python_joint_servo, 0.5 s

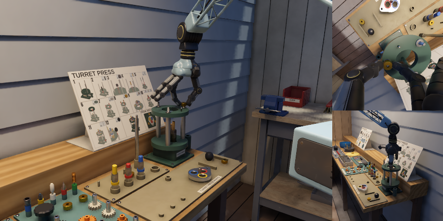R joints 3 55 -1 67 4 58 -84, 907 -38 239, 1 6 -100, 20 98 6, 21, tips 0 -23 175, 30 127 155, 0 21 179, -30 126 156. Torso joints 696. Camera -99 604 488, 85 -47 -24, -48 -88 2
arm.servo_j([0.058, 0.953, -0.009, 1.174, 0.074, 1.012, -1.468])
arm.gripper.move(0.021)
arm.move_thumb(0.000, -0.023, 0.175)
arm.move_index(0.030, 0.127, 0.155)
arm.move_middle(0.000, 0.021, 0.179)
arm.move_ring(-0.030, 0.126, 0.156)
torso.move(0.696)

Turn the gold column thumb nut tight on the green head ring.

arm.servo_j([-0.080, 0.942, -0.240, 1.219, 0.266, 0.964, -0.654])
arm.gripper.move(0.006)
arm.move_thumb(0.000, -0.011, 0.170)
arm.move_index(0.030, 0.128, 0.154)
arm.move_middle(0.000, 0.011, 0.176)
